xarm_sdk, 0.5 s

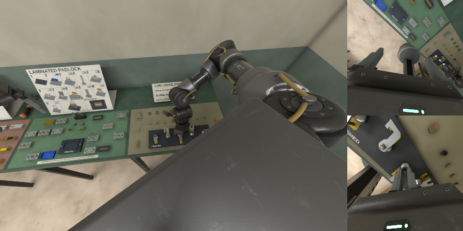R 342 -260 55, -1 0 -100, 59 -81 0, 12. L 549 228 406, 0 0 -100, 0 -100 0, 110. Head -36 58. Camera 106 -40 745, 43 -31 -85, -58 -81 0
right.set_servo_cartesian([341.7, -259.6, 54.6, -179.8, 0.2, 36.2])
right.set_gripper_position(95)
left.set_servo_cartesian([549.3, 228.3, 406.4, 180.0, 0.1, 0.0])
left.set_gripper_position(850)
head.move(-35.7, 57.7)

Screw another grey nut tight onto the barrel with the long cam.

right.set_servo_cartesian([342.2, -259.9, 54.4, -180.1, -0.2, -31.6])
right.set_gripper_position(2)
left.set_servo_cartesian([549.3, 228.3, 406.4, 180.0, 0.1, 0.1])
head.move(-35.6, 57.7)
